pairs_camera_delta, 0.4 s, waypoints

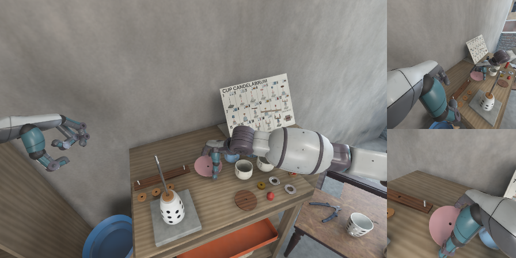R 71 163 803, -20 84 51, -31 -54 78, 84, tips 21 -12 152, 22 131 152, 9 54 80. L -320 69 476, 50 74 45, -20 60 -77, 29, tips 24 -24 133, 24 -92 135, 9 -54 93. Camera 652, -10 -80 -59

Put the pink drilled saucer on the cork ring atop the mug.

R: position x=-1 y=-12 z=-10 grip=-14 thumb thumb_x=+0 thumb_y=+12 thumb_z=+3 index index_x=+0 index_y=-12 index_z=+4 middle middle_x=+0 middle_y=+2 middle_z=-1 | L: position x=+0 y=+1 z=-1 grip=+1 thumb thumb_x=+0 thumb_y=+0 thumb_z=+0 index index_x=+0 index_y=+0 index_z=+0 middle middle_x=+0 middle_y=+0 middle_z=+0
